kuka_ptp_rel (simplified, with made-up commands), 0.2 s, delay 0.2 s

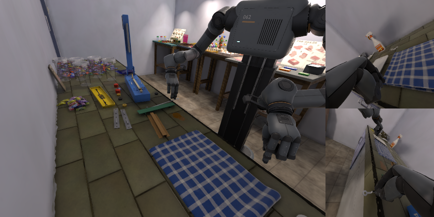R joints -24 40 -3 127 61 -55 -35, 410 -261 23, 10 11 -99, 68 72 15, 0, tips 16 42 123, 24 51 125, 6 49 123, -13 42 58. L joints 15 43 -43 105 -15 -71 84, 599 253 71, 31 15 -94, -85 -40 -34, 0, tips 24 -44 81, 24 -47 124, 6 -44 75, -13 -41 67. Torso joints 659. Base. Camera 1031 228 395, -64 -59 -50, -69 72 4

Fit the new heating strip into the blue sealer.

R: PTP_REL {A1 2.40, A2 2.91, A3 -0.15, A4 -1.54, A5 6.45, A6 -3.26, A7 -6.41}
R: GRIP(9.9)
R: SET_thumb({thumb_x -1.0, thumb_y -18.0, thumb_z 4.0})
R: SET_index({index_x 1.0, index_y 15.2, index_z 2.9})
R: SET_middle({middle_x 0.0, middle_y 12.6, middle_z 2.2})
R: SET_ring({ring_x 0.0, ring_y -1.1, ring_z 6.4})
L: PTP_REL {A1 -0.05, A2 0.05, A3 0.03, A4 0.07, A5 0.00, A6 0.01, A7 0.01}
